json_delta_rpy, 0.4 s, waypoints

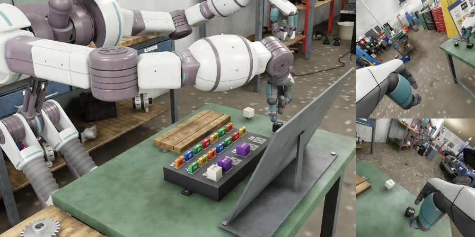R 777 292 80, 0 1 -100, -4 100 1, 24, tips 21 27 153, 22 88 155, 9 54 93. L 604 723 219, 1 0 -100, -100 4 -1, 8, tips 21 -38 153, 24 -78 155, 9 -55 92. Base. Camera 1239 -842 620, -55 72 -42, 81 59 -5

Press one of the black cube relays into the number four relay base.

{"right": {"position": {"x": 0.0, "y": 0.8, "z": -8.2}, "rotation": {"roll": 0.1, "pitch": 0.0, "yaw": 5.4}, "thumb": {"thumb_x": 0.0, "thumb_y": 0.3, "thumb_z": 0.0}, "index": {"index_x": -0.1, "index_y": 0.0, "index_z": 0.0}, "middle": {"middle_x": 0.0, "middle_y": -0.2, "middle_z": -0.2}}, "left": {"position": {"x": -0.1, "y": -0.1, "z": 0.1}, "grip": 0.06, "thumb": {"thumb_x": 0.1, "thumb_y": -0.2, "thumb_z": -0.7}, "index": {"index_x": -0.4, "index_y": 0.0, "index_z": -0.1}, "middle": {"middle_x": 0.0, "middle_y": 0.2, "middle_z": -0.7}}}
